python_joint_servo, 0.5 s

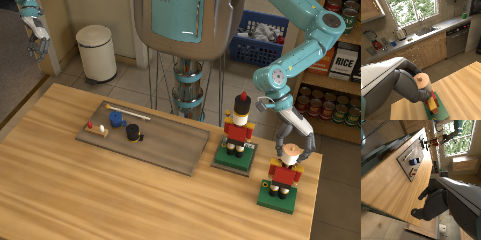R joints 99 99 -120 107 128 -31 -111, 390 -448 1091, 56 -13 -82, 24 97 0, 18, tips 15 24 125, 15 70 125, 7 43 74. L joints 54 64 -57 95 31 -91 127, 510 511 1120, 40 3 -92, 5 -100 -1, 37, tips 15 -19 124, 22 -71 125, 4 -72 125. Torso joints 482. Base. Camera 1231 488 1972, -62 -27 -73, -39 92 -1
right.servo_j([1.724, 1.727, -2.096, 1.867, 2.226, -0.540, -1.929])
right.gripper.move(0.018)
right.move_thumb(0.015, 0.024, 0.125)
right.move_index(0.015, 0.070, 0.125)
right.move_middle(0.007, 0.043, 0.074)
left.servo_j([0.941, 1.120, -0.998, 1.666, 0.540, -1.582, 2.220])
left.gripper.move(0.037)
left.move_thumb(0.015, -0.019, 0.124)
left.move_index(0.022, -0.071, 0.125)
left.move_middle(0.004, -0.072, 0.125)
torso.move(0.482)
base.move(0.000, 0.000, 0.000)

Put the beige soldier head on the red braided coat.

right.servo_j([1.724, 1.726, -2.097, 1.866, 2.227, -0.540, -1.930])
right.move_thumb(0.015, 0.023, 0.125)
right.move_middle(0.006, 0.044, 0.073)
left.servo_j([0.937, 1.107, -1.002, 1.649, 0.534, -1.577, 2.219])
left.gripper.move(0.023)
left.move_thumb(0.016, -0.032, 0.122)
left.move_index(0.021, -0.062, 0.123)
left.move_middle(0.004, -0.067, 0.124)
